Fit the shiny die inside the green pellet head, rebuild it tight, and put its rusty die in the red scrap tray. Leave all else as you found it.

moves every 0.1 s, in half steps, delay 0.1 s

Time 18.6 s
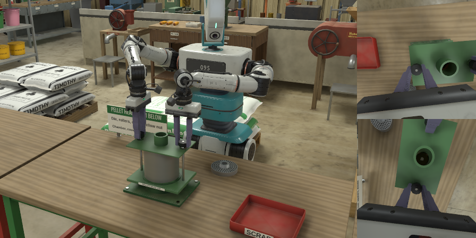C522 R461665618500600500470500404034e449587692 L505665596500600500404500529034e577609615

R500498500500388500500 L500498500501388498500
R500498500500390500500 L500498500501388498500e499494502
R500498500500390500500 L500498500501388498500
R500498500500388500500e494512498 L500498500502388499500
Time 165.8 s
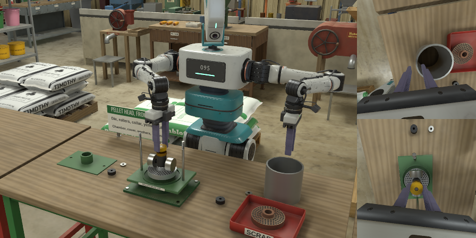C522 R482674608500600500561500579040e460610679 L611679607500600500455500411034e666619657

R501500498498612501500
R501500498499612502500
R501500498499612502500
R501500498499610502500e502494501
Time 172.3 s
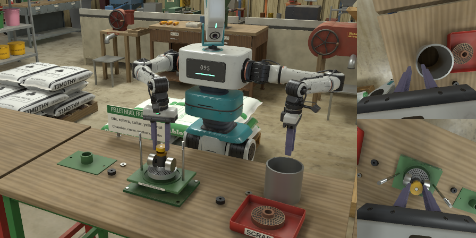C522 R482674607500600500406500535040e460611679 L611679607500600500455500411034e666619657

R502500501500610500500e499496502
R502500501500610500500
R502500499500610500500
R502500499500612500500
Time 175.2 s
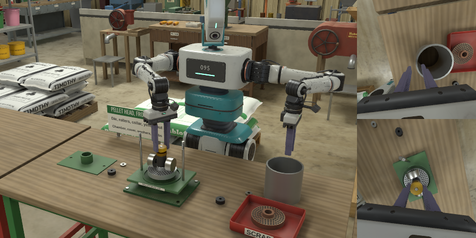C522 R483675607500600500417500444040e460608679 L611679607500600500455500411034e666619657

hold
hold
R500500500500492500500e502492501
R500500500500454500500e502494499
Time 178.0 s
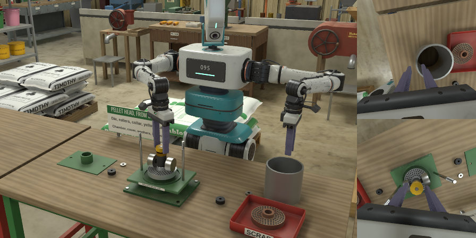C522 R482675607500600500444500583058e460611679 L611679607500600500455500411034e666619657

hold
R501500498500500500460
R501500498500508500500
R501500498500548500500e499494504
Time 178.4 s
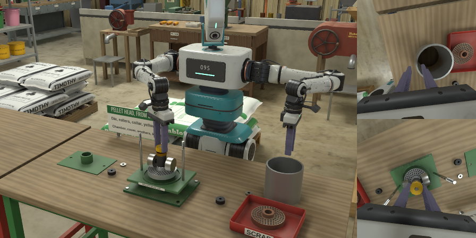C522 R482675607500600500444500583040e460611679 L611679607500600500455500411034e666619657

R501500498500590500500
R501500498500610500500
R501500498500614500500e502496501
R501500498500614500500
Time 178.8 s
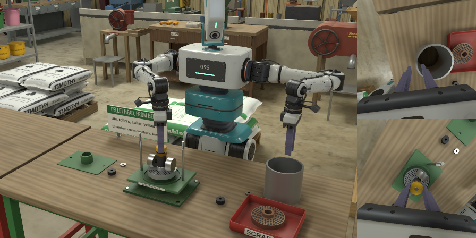C522 R482675608500600500508500600040e460611679 L611679607500600500455500411034e666619657

R501500498500612500500
R501500498500612500500
R501500498500614500500e502494499
R501500498500614500500
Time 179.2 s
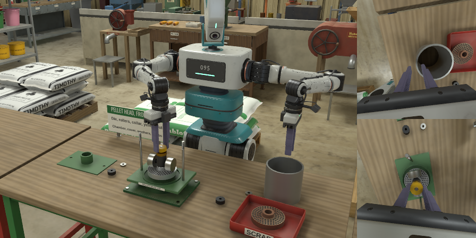C522 R482675608500600500580500560040e460611679 L611679607500600500455500411034e666620657

R501500498499614502500
R501500498499614502500e502494501
R501500498499614502500
R501500498499614502500
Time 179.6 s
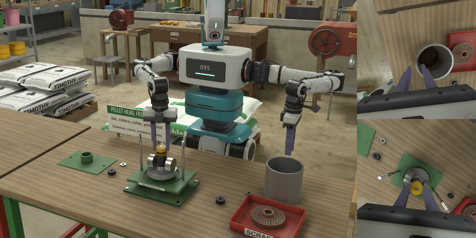C522 R482675608500600500598500478040e459609679 L611678607500600500455500411034e666619657

R501500498499612502500e505494497
R501500498500612500500
R501500498500614500500
R501500498500614500500e502494501
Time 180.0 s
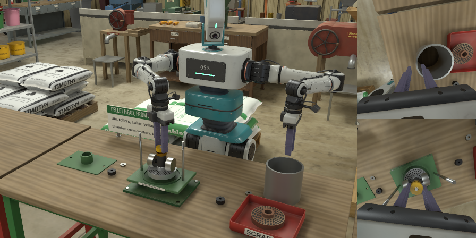C522 R483675608500600500547500412040e459609679 L611679607500600500455500411034e666619657

R501500498500612500500
R501500498500612500500
R501500498500614500500
R501500498500614500500e505492497
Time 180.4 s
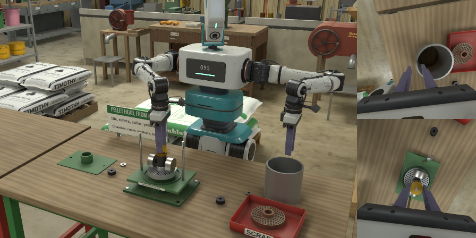C522 R483675608500600500464500407040e460608679 L611679607500600500455500411034e666619657

R501500498500604500500
R501500498500564500500
R501500498500522500500
hold
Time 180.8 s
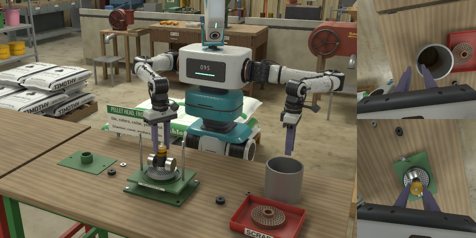C522 R483675607500600500417500444040e460607679 L611679607500600500455500411034e666619657

hold
R501500498500500500518
hold
hold
hold
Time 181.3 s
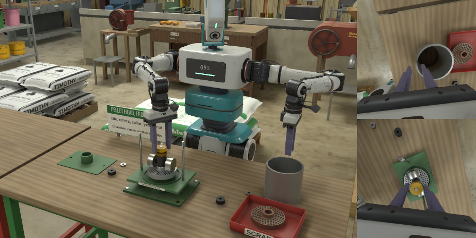C522 R483675607500600500417500445052e460607679 L611679607500600500455500411034e666619657

R499500502500474500500
R499500502500428500500
R499500502500398500500e498502499
R500500500500388500500
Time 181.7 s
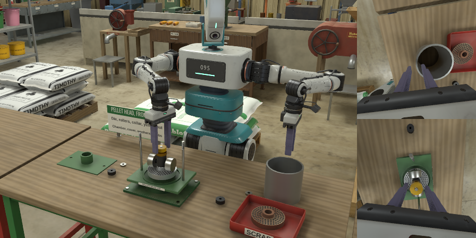C522 R483675607500600500441500419058e460608679 L611679607500600500455500411034e666619657

R500500500500388500500
R500502500502388501500e504504499
R500500500499388502500
R500498500500388500500
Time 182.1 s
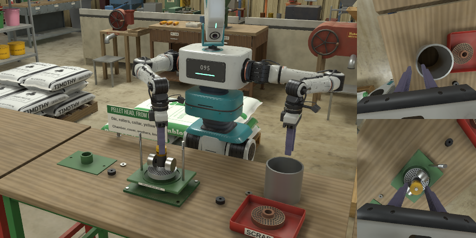C522 R483675607500600500523500403058e460609679 L611679607500600500455500411034e666619657

R498500499500388500500e501502498
R500500500500388500500
R500500500500388500500
R500500500500388500500e503498497
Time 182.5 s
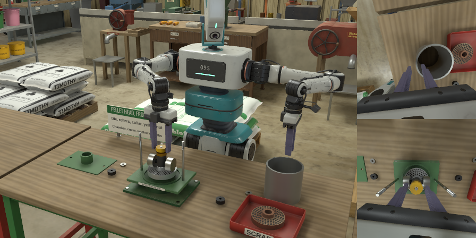C522 R483675607500600500588500453058e459609679 L611679607500600500455500411034e666619657

R500500500499388502500
R500500500499388502500
R500502500502388501500
R500500500502388501500e504498499
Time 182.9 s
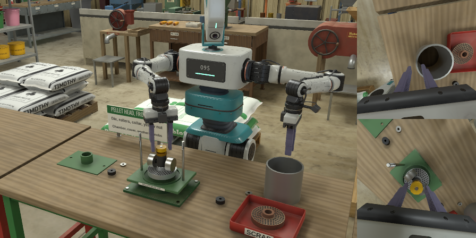C522 R482675607500600500593500536058e459610679 L611679607500600500455500411034e666619657

R502500501500388500500
R500500500500388500500
R500500500500388500500
R500500500500388500500
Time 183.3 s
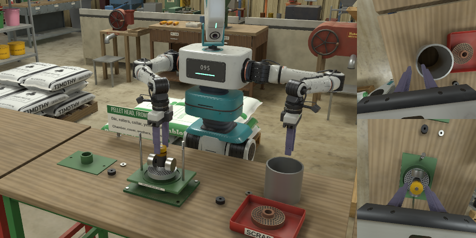C522 R483675607500600500534500594058e460610679 L611679607500600500455500411034e666619657

R498500499500388500500e499494502
R500500500500388500500
R501498498500414500460
R500500500500458500460
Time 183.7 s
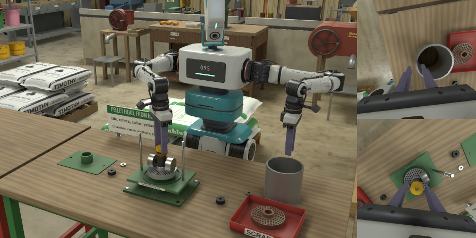C522 R483675607500600500453500588058e460610679 L611679607500600500455500411034e666620657

R500500500498490499460
hold
R500500500500500500460
R501500498500500500490
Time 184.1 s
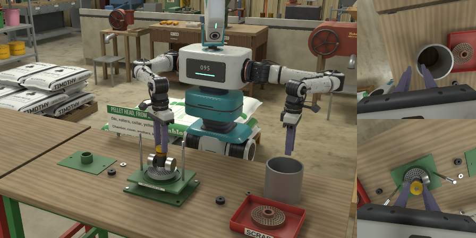C522 R482675608500600500444500583040e459611679 L611679607500600500455500411034e666620657

R501500498500526500490
R501500498500570500490
R501500498500600500500
R501500498500610500500e502496501
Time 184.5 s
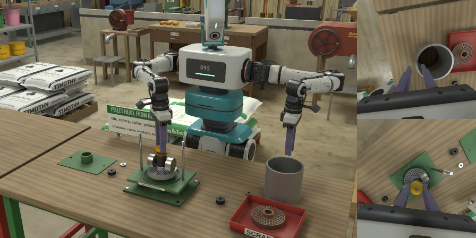C522 R482675608500600500475500597040e459611679 L611679607500600500455500411034e666620657

R501500498500612500500
R501500498500614500500
R501500498500612500500e501492502
R501500498500612500500
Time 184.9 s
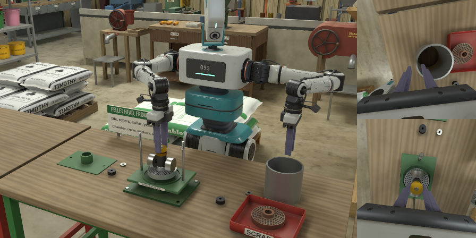C522 R482675608500600500556500583040e460611679 L611679607500600500455500411034e666619657

R501500498500612500500
R501500498500612500500
R501500498498612499500e498498499
R501500498498610499500
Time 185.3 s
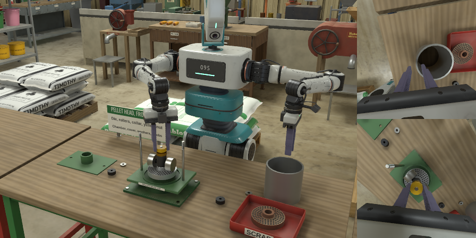C522 R482675608500600500597500523040e460610679 L611679607500600500455500411034e666619657

R501500498498610499500e498496499
R501500498498610499500
R501500498500610500500e502494501
R501500498500612500500
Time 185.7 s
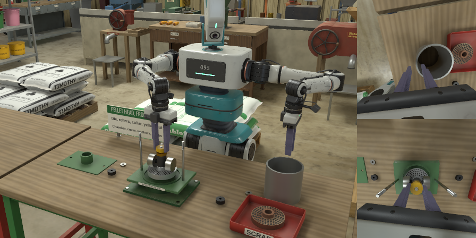C522 R482675608500600500576500435040e460610679 L611679607500600500455500411034e666619657

R501500498499612502500
R501500498499610502500e502496501
R501500498499610502500
R501500498500610500500e502492501
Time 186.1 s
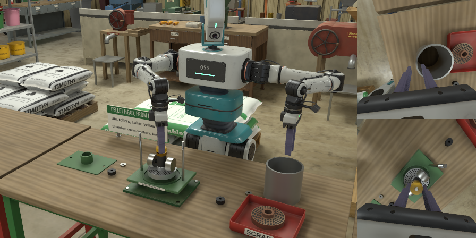C522 R482675608500600500501500400040e460609679 L611679607500600500455500411034e666619657

R501500498500584500500
R501500498500542500500
hold
hold
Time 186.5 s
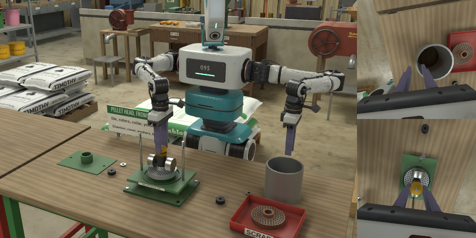C522 R483675607500600500456500410041e460608679 L611679607500600500455500411034e666619657

R498500499500508500500 L500524500
L502548499
L502558499
L500558500
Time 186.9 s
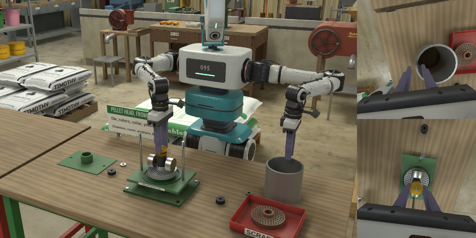C522 R483675607500600500456500410041e460608679 L611685607500600500455500411034e666619658

L500548500
L501534498
L498522499
R498500499499506502517 L498514499500500500466
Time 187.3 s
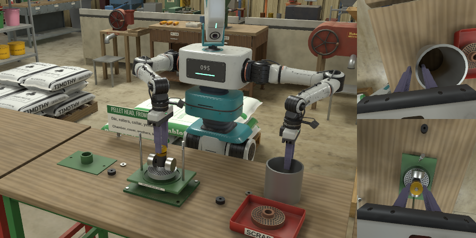C522 R483675607500600500456500410041e460608679 L612695607500600500455500411034e666619657

L500508500
hold
hold
hold
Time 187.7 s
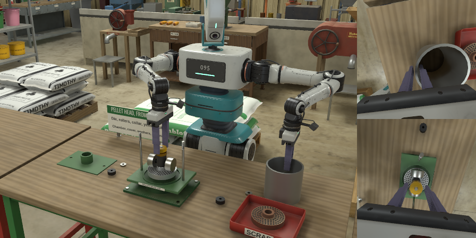C522 R482675607500600500454500411058e460608679 L611696607500600500455500411020e666619657

hold
R502496501 L502498501
R502476501 L502488501
R499452502501498498518 L498474501
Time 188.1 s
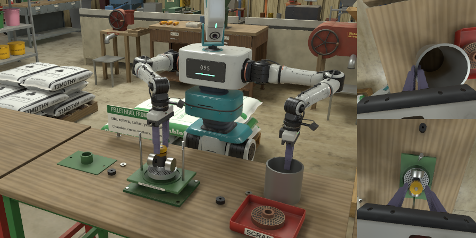C522 R483674607499600500453500412058e460608679 L611696607500600500455500411007e666619657

R490426506501488498500 L484456500
R477414514500478500500 L463442500
R455424529500472500500 L445424505
R436448542500468500500e443466540 L431416508
